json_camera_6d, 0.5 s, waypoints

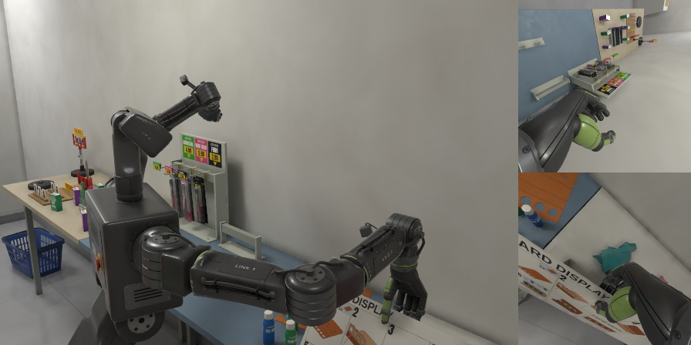R 299 337 1140, -37 92 -9, 66 33 67, 22, tips 15 30 124, 21 66 125, 4 67 125, -12 66 122, -28 68 109. L -160 -255 1806, 32 -38 86, 47 -73 -50, 28, tips 15 -25 124, 21 -68 125, 4 -68 125, -13 -69 121, -27 -70 110. Base. Camera 863, -1 -97 -26
{"right": {"position": [0.299, 0.337, 1.140], "rotation": [-0.653, -0.188, 0.733, 0.660, 0.334, 0.673], "gripper": 0.022, "thumb": [0.015, 0.030, 0.124], "index": [0.021, 0.066, 0.125], "middle": [0.004, 0.067, 0.125], "ring": [-0.012, 0.066, 0.122], "little": [-0.028, 0.068, 0.109]}, "left": {"position": [-0.160, -0.255, 1.806], "rotation": [-0.821, -0.569, 0.054, 0.471, -0.727, -0.499], "gripper": 0.028, "thumb": [0.015, -0.025, 0.124], "index": [0.021, -0.068, 0.125], "middle": [0.004, -0.068, 0.125], "ring": [-0.013, -0.069, 0.121], "little": [-0.027, -0.070, 0.110]}, "base": [0.000, 0.000, 0.000]}

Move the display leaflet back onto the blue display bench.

{"right": {"position": [0.289, 0.360, 1.140], "rotation": [-0.653, -0.198, 0.731, 0.657, 0.334, 0.676], "gripper": 0.022, "thumb": [0.015, 0.028, 0.124], "index": [0.021, 0.065, 0.125], "middle": [0.004, 0.066, 0.125], "ring": [-0.013, 0.065, 0.122], "little": [-0.028, 0.068, 0.109]}, "left": {"position": [-0.159, -0.256, 1.807], "rotation": [-0.821, -0.568, 0.054, 0.471, -0.728, -0.498], "gripper": 0.028, "thumb": [0.015, -0.025, 0.124], "index": [0.021, -0.069, 0.125], "middle": [0.004, -0.068, 0.125], "ring": [-0.013, -0.069, 0.121], "little": [-0.027, -0.071, 0.110]}, "base": [0.000, 0.000, 0.000]}
